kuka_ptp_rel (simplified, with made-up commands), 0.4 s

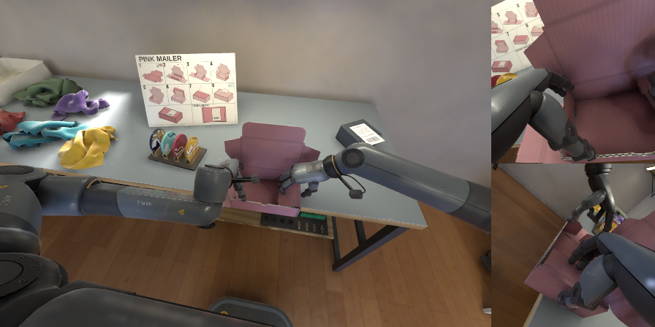R joints 48 64 -62 112 107 -45 -51, 484 -82 63, 0 16 -99, -1 99 16, 50, tips 17 14 124, 27 80 124, 6 80 125, -13 40 67. L joints 41 63 -77 133 9 -73 117, 481 92 78, 13 -27 -95, -95 -31 -4, 96, tips 17 10 122, 29 -106 123, 6 -107 124, -13 -40 67. Torso joints 637. Base. Head 10 50. Camera 123 13 608, 63 11 -77, 17 -98 0

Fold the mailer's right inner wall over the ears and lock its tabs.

R: PTP_REL {A1 0.61, A2 0.03, A3 -0.87, A4 0.05, A5 -1.37, A6 -0.45, A7 1.22}
R: GRIP(46.3)
R: SET_thumb({thumb_x -0.1, thumb_y 3.0, thumb_z 0.0})
R: SET_index({index_x 0.1, index_y -3.5, index_z -0.4})
R: SET_middle({middle_x 0.0, middle_y -2.4, middle_z 1.0})
